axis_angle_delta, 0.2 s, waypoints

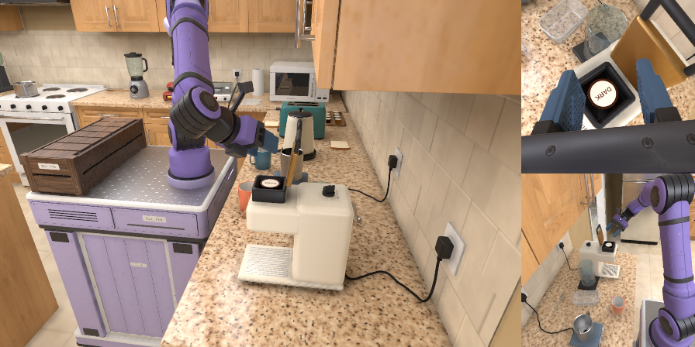R 577 -503 362, 60 59 -54, 80 -49 35, 52. Camera 664 -1181 619, -12 89 -43, 99 14 0

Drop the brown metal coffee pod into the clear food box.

position: 0.0 -0.1 -1.7; rotation: 0.74 0.44 -0.51 8.9
